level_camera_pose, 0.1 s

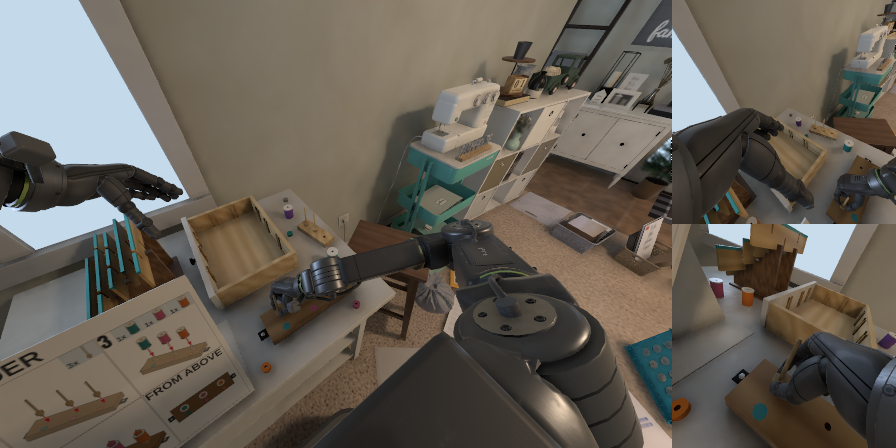R -144 554 261, -28 91 -31, -75 0 67, 5, tips 13 27 104, 13 51 105, 5 38 53, -9 36 47, -18 35 43. L -270 233 273, 49 87 9, 18 0 -98, 81, tips 13 10 103, 18 -89 104, 3 -90 105, -11 -90 102, -24 -88 86. Base. Head -34 44. Camera 606, 0 70 72, 100 0 0
R464638315472591469425500567005t500500500i500500500m500500500r500500500l500500500 L432558318549587509518500402081t500500500i500500500m500500500r500500500l500500500 B500500500 E500500

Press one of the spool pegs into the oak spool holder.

R464640315472591469426500567000t501517494i503484494
